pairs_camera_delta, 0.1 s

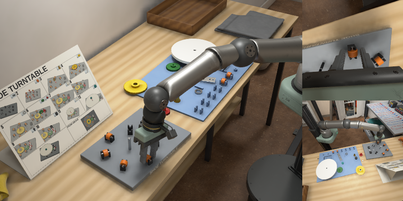R -10 187 1329, -12 86 50, -69 29 -66, 36. Base. Camera 1003, -1 -79 -61

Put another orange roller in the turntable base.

position x=+0 y=-2 z=-1 | base forward=+0 left=+0 turn_left=+0.0
